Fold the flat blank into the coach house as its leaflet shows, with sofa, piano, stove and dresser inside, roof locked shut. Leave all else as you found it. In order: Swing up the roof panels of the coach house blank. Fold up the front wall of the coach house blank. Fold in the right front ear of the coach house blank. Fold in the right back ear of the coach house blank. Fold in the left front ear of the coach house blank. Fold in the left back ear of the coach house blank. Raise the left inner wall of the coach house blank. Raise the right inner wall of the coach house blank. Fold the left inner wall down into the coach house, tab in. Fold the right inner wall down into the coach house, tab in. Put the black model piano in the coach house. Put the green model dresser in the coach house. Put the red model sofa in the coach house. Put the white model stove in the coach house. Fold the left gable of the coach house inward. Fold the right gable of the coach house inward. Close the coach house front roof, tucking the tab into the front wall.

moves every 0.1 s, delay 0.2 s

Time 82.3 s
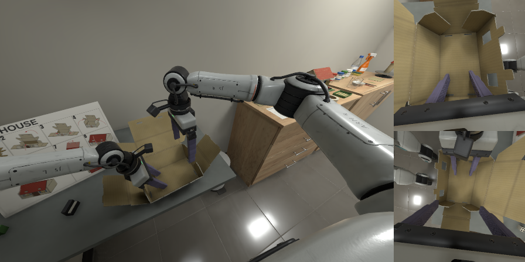C540 R489598338500600500450500587128e561535323 L463633324533591524557500418060e395540258

hold
R500501501
hold
hold
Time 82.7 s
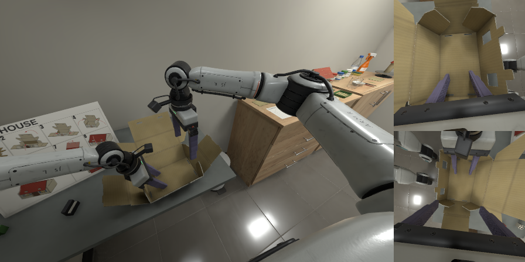C540 R490596339500600500450500587128e562534323 L463633324533591524557500418060e395540258

hold
R502508504497500503500 L500502499
R505515508494500506500 L499494499499502501495
R509523512492500509500 L498484498499509503500
R511528513490500512500 L496473497499517506484
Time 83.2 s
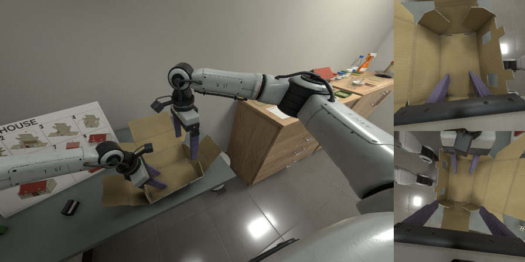C540 R490598340497600497450501587128e564535322 L463633324533592523557500418060e396540257

R510529512491500511500 L492462494497529510500
R507525509494501507500 L487452492496540514475
R503517504497501503500 L477453486498546516500
R500510501 L467462480500547516494
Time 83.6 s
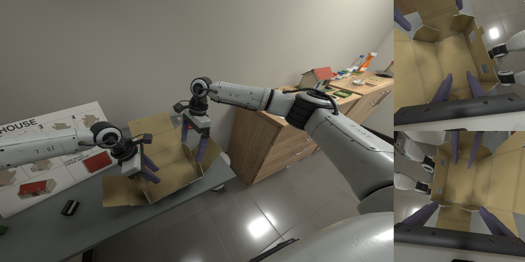C540 R494609345482597483450506586128e572544321 L460619322527596510526503403036e396534258

R500508500 L458473476503545514500e488477484
R500508500 L452482474506543511492e475482471
R500506500 L449491472510537503500e460496453
R501505498 L450498472511531495493
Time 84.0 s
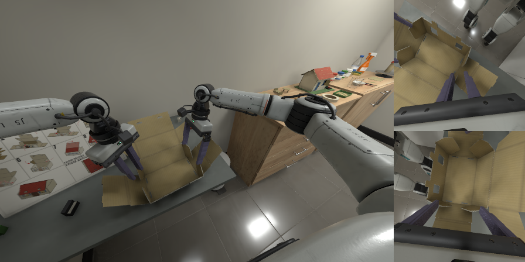C540 R495614346480596482450506587128e573548321 L445604313508600501457504410022e396524255

R503504493 L452503474512527490500
R506504489499499500500 L457509476511523488500
R505506491501499501500 L471522483508516491500
R502508495503500501500 L486532492504510495500
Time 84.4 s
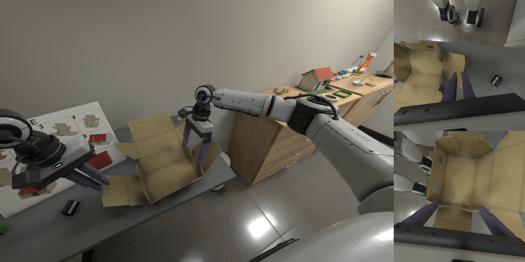C540 R495614345479597484450504587128e575548321 L423604301519597514423524441015e377527229

R500507498 L498532500501505498500
R499507498500500500490 L506524504500501499497
R498507497 L506513504
R498508497500500500474
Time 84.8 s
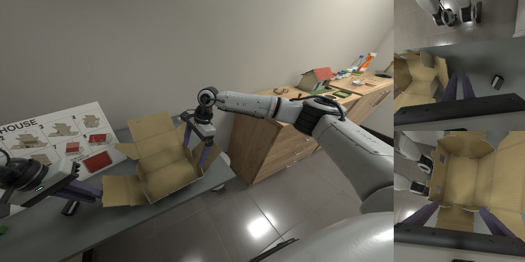C540 R496615343478597487450500587127e579548320 L419616297529594516418533453015e373536217

R498509497
R499510497500500500464
R500510497
R500510498499500499487
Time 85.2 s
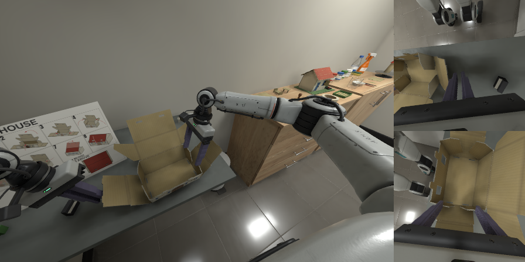C540 R495615343477597487450499586091e578548320 L420618298529594517418533453012e373537219

R500511498499500499500
R501510499499500499489
hold
hold
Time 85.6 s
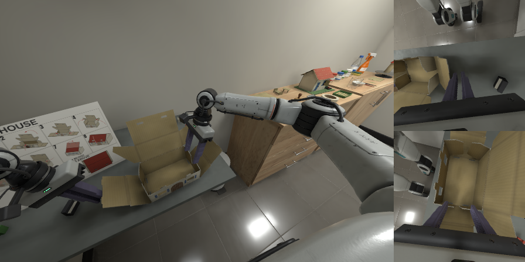C540 R495616342477596487450499586060e578549320 L420618298529594517418533453012e373537219

hold
hold
hold
R501507499500500499492
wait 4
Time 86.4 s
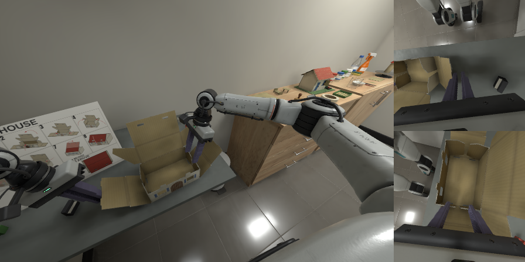C540 R495616342477596487450499586057e578549320 L419618298529594517418533453011e373537219

hold
hold
L500501500
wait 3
L502504503503500495500
L505505506505500492503e499504494
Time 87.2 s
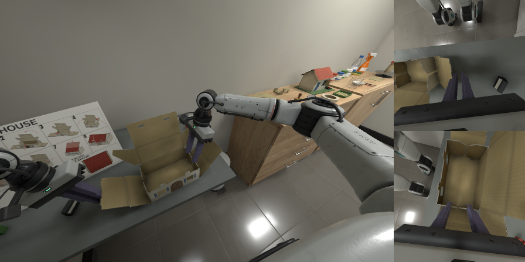C540 R495617342477596487449499586049e578549320 L420618298529594517418533453012e373537219

L510493508500500500500
L515478510495500509518
L517474509492500514500
L516476509492500514518
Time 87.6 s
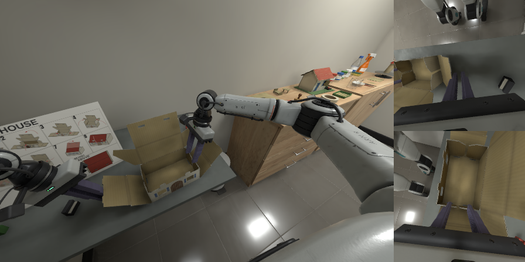C540 R495617342477597487449499586049e579549320 L423616301531593518419536454017e373537220

L516480510492500514500
L518484511492500514516
L520488512494500511500
L521492512495500508500
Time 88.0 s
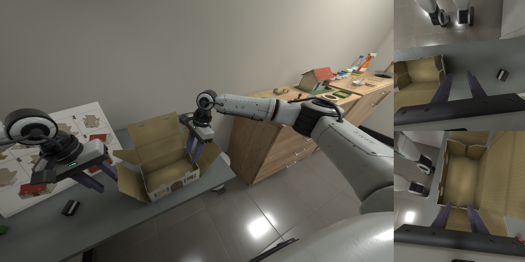C540 R495617342477597487449499586049e578549320 L430606305510599506414512450055e381527237

L519496511497500505500
L518499511
L518502511
L519505511e515499514
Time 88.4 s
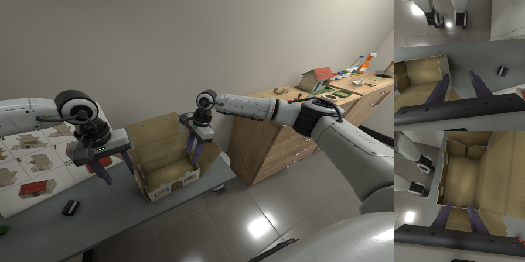C540 R495617342477596487449499586049e578549320 L439603310499600500413499450062e392522251

L521509512
L521512512
L518515511
L515518509
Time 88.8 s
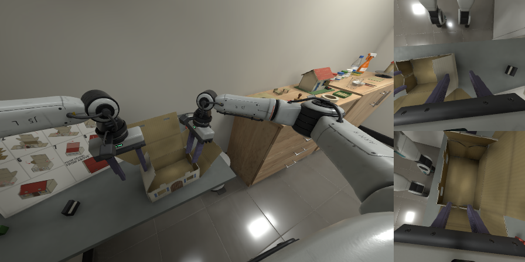C540 R495617342477597487449499586049e578549320 L447605315499600500414499450061e399523258

L512520507
L508520505500500499497
L505519503
L502517502500500500494
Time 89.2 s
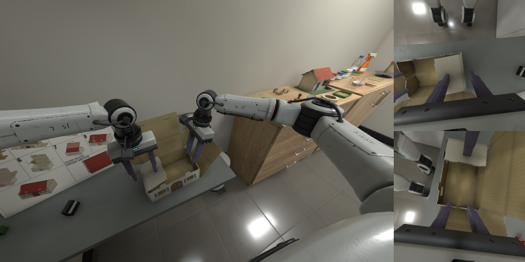C540 R495617342477597487449499586049e578549320 L453613318499600500413499450062e405527264

L501517501
L499518501
L498519499500500500493
L498518499
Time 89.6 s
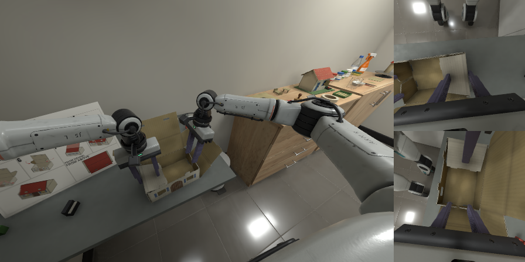C540 R495617342477596487449499586049e578549320 L454621319499600500414499450055e406531265

L498512499
hold
hold
L497507499500500500491
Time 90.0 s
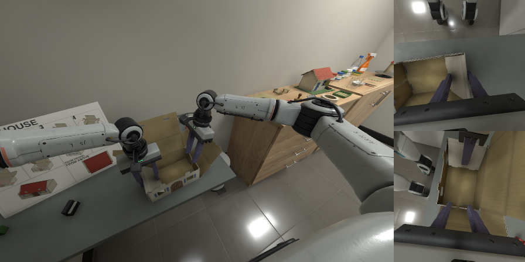C540 R495617342477596487449499586049e578549320 L454626318500600500413500450049e406535266

L496512498500500500482
L496513498
L497512499500500500487
L495508498
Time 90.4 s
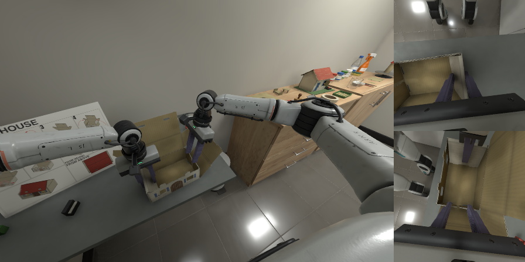C540 R495617342477597487449499586049e578549320 L452629318500600500413500450031e405536265

L494505497500500500490
L494504497499500501490
L494503497498500502490
L494502497498500503490
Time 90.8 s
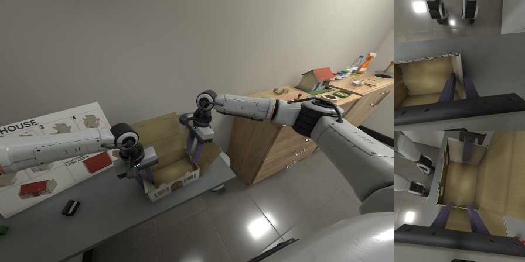C540 R494617342477596487449499586049e578549320 L451630317502600502413502450023e403537264

L494502497498500503490
L495502498498499503490
L496502498498499502490
L497502498499500502491
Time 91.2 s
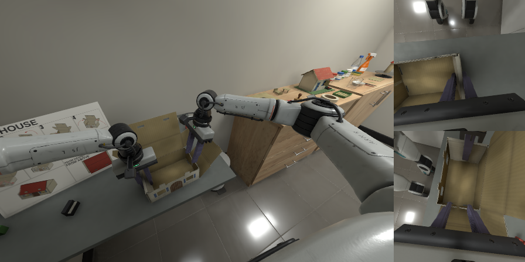C540 R495617342477596487449499586049e578549320 L451629317501600501413502450019e403537263

L497503499499500502492
L498503499498500502492
L498503499498500502492
L498503499499500501493
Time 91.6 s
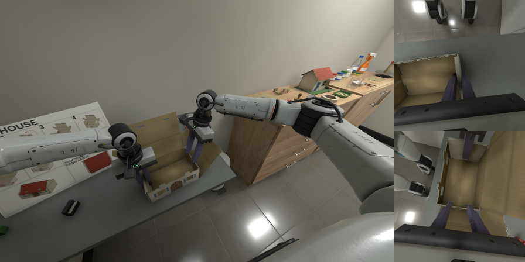C540 R495617342477596487449499586049e578549320 L450629317501600501413501450014e403536263

L500503500499499501495
L500503500499499501513
L502502501
L504503502500500500518
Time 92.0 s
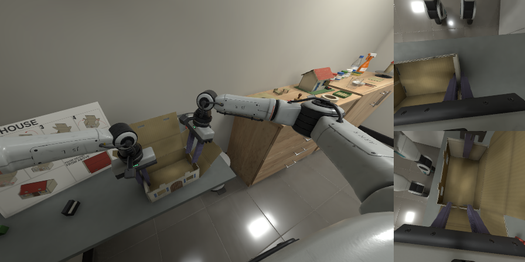C540 R495617342477596487449499586049e578549320 L450629316499600500413500450009e403536264

L504505503
L503506503
L502507502
L501506501500500500495
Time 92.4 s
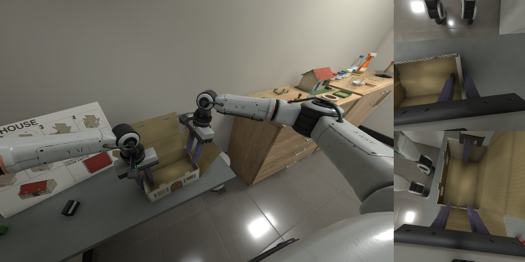C540 R495617342477596487449500586049e578549320 L451631317499600500413500450027e404537264

L499504500
L497502499500500500489
L497500499
L498499499500500500482
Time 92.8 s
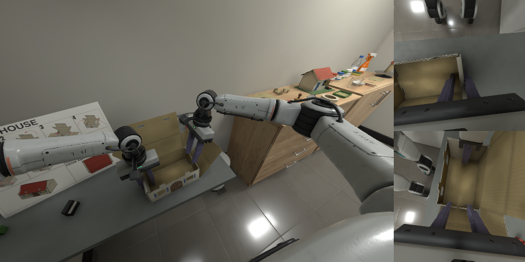C540 R495617342477596487449500586049e578549320 L451633317499600500413499450018e405538265

L498498499
L499498500e500496500
L499498500e500496500
L499497500e499497499
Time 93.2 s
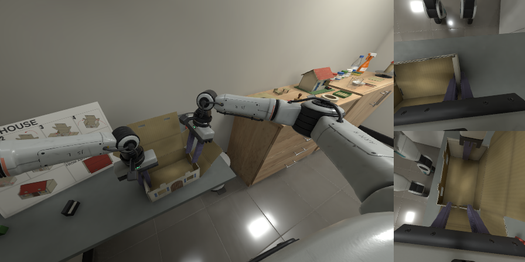C540 R495617342477596487449500586049e578549320 L450633316499600500413499450009e404538264

Le499497499
hold
hold
hold
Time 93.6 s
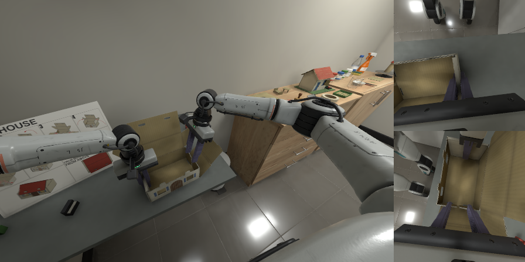C540 R495616342477596487449500586049e578549320 L450631316498600499413498450009e405536264

L500502500501500498506
L500504500
L500505500500500499500
L500506500
L500506500
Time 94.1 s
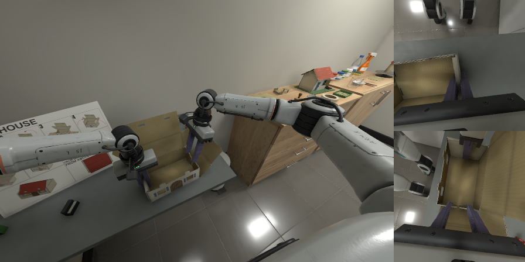C540 R495616342477596487449500586049e578549320 L450632316499600500413499450009e404536264

L500508500
hold
L500508500
hold
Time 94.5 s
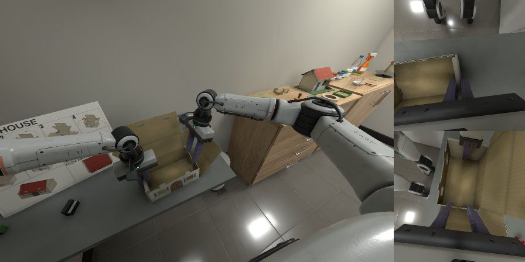C540 R494616342477596487449499586049e578549320 L450633317499600500413500450009e404537264

hold
R502499500
R502492500500499499496
R503488502501491498500
